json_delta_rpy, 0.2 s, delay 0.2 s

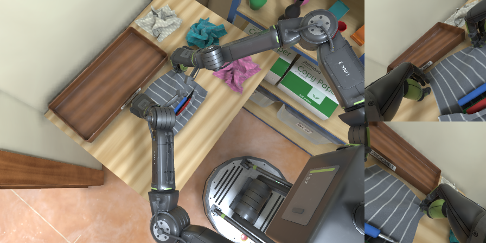R 641 -176 40, 7 6 -100, 100 0 7, 0, tips 15 42 125, 22 49 125, 5 48 126, -13 47 122, -28 49 109. L 629 23 60, 0 -3 -100, -99 12 -1, 8, tips 15 -35 124, 21 -58 125, 4 -59 125, -13 -59 121, -28 -59 109. Base. Camera 375 176 933, 14 -21 -97, -81 -59 1

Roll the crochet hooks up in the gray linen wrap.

{"left": {"position": {"x": -23.7, "y": -9.6, "z": 4.6}, "rotation": {"roll": 0.6, "pitch": -0.2, "yaw": -2.1}, "grip": 0.21, "thumb": {"thumb_x": -0.1, "thumb_y": 1.6, "thumb_z": 0.0}, "index": {"index_x": 0.0, "index_y": -1.1, "index_z": 0.0}, "middle": {"middle_x": 0.0, "middle_y": -1.5, "middle_z": 0.0}, "ring": {"ring_x": 0.0, "ring_y": -1.6, "ring_z": 0.0}}}
